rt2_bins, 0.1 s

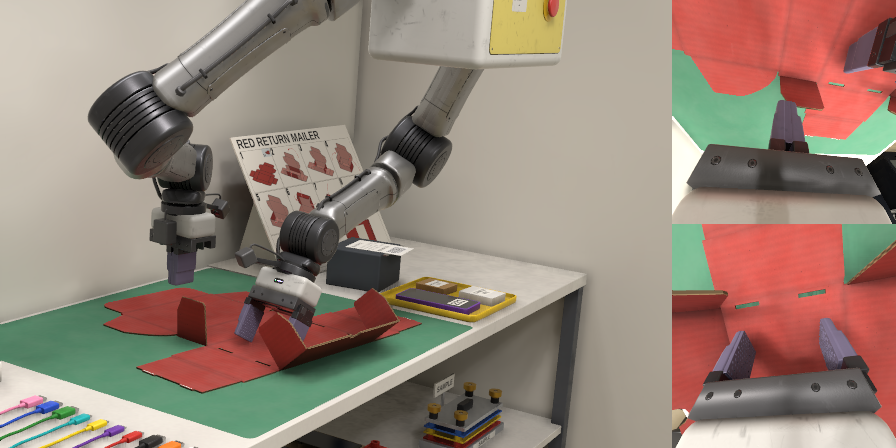R 238 132 22, 7 50 -86, 99 -13 0, 80. L 379 173 103, 0 0 -100, -99 13 0, 0. Camera -702 1506 546, 51 -84 -20, -85 -53 7

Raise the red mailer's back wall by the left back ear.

0 128 128 128 128 128 128 37 133 127 117 128 128 128 253
